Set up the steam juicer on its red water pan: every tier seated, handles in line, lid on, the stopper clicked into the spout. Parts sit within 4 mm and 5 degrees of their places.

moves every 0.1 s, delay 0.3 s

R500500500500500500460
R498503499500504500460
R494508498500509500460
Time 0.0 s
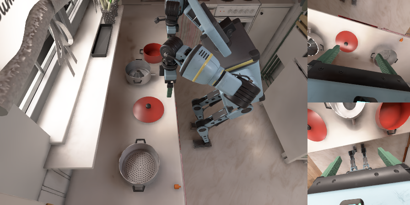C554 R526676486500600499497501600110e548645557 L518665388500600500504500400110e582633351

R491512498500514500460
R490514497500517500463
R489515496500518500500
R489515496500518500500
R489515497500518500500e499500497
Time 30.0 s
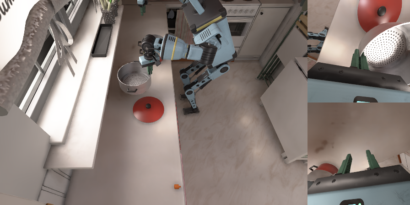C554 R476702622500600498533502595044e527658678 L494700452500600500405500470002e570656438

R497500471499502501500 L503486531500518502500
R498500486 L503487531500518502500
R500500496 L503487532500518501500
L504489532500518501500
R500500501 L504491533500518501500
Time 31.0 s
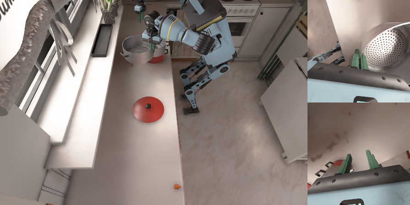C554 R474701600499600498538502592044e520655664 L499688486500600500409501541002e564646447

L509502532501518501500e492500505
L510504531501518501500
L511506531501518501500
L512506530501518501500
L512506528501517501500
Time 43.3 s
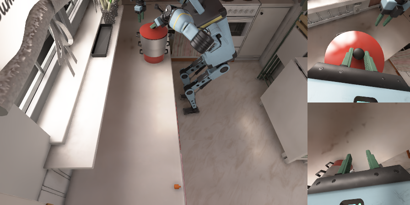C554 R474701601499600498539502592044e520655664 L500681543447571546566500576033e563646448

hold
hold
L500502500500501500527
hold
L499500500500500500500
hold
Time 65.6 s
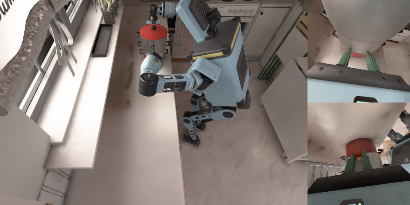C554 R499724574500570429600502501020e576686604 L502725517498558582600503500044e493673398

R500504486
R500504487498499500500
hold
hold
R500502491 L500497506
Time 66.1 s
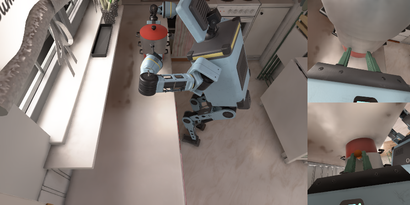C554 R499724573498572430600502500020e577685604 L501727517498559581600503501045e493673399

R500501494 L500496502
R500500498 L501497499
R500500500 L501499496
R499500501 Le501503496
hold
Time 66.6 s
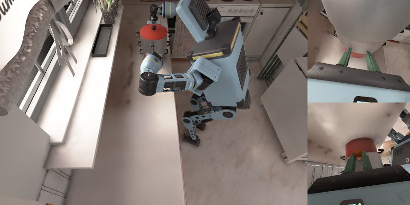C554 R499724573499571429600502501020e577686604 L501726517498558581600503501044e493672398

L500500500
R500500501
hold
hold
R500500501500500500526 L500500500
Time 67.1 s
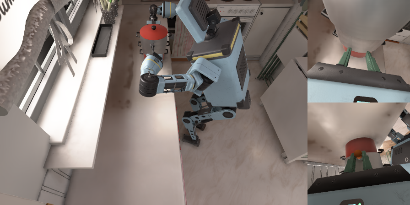C554 R499724573499571429600502501020e576686604 L502725516498558582600503500044e494673397

hold
hold
hold
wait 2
R500495505 L500496494
R500486514 L501488483
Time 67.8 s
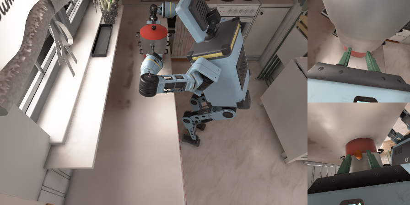C554 R499724573499571429600502501046e576686604 L502725516498558582600503500044e494673397

R501476522500501500500 L499481472500498500500e515490468
R503469525499503499500 L495478465500496500500e520494462
R506465525499505499500 L489478462500493500500
R510462523499507500500 L483478461499490501500
R512463519499507500500 L481481465499490501500
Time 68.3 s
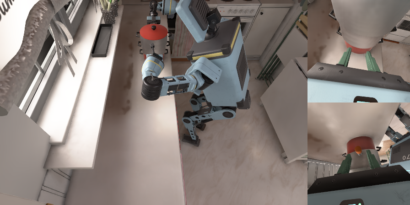C554 R500716581498570429600502500046e576684603 L501719507496558582600503503044e498670389

R510471515500505500500 L484485472499492500500
R505483509500503500500 L489491482499494500500
R502493504 L494497493
hold
hold
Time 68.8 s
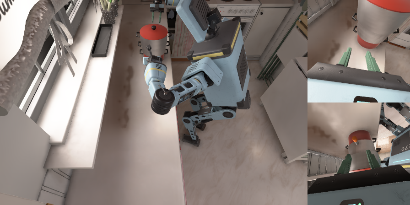C554 R505697591490569429599502489046e581675606 L492709488482558579598504519044e511671368

hold
hold
hold
hold
hold
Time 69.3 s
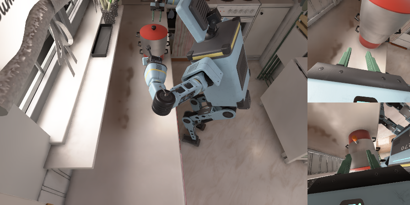C554 R505697592490569428599502488046e582675606 L492709488481558579598504520044e511671368

hold
hold
hold
hold
hold
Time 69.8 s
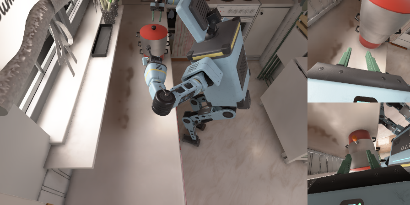C554 R505697592491569428599502488046e582675606 L492709488481558579598504520044e511671368

done
